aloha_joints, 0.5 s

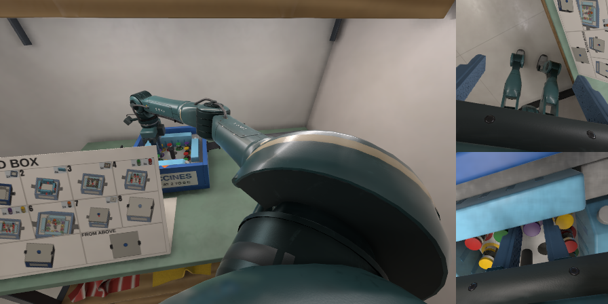R joints 80 36 -76 38 -102 89 -35, 609 -406 885, -1 -1 -100, 59 -80 0, 27. L joints 114 22 -78 76 108 -115 60, 469 103 1190, 0 0 -100, 0 -100 0, 110. Torso joints 369. Base. Head -59 38. Camera 74 -74 1310, 41 -68 -61, -86 -51 0
[1.982, 0.384, -1.356, 1.321, 1.879, -2.007, 1.048, 1.00, 1.400, 0.620, -1.328, 0.665, -1.776, 1.558, -0.606, 0.24, 0.369, 0.000, 0.000, 0.000, -1.031, 0.660]

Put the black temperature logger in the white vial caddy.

[1.982, 0.385, -1.356, 1.323, 1.879, -2.007, 1.049, 1.00, 1.434, 0.632, -1.327, 0.687, -1.774, 1.596, -0.596, 0.21, 0.369, 0.000, 0.000, 0.000, -1.031, 0.660]
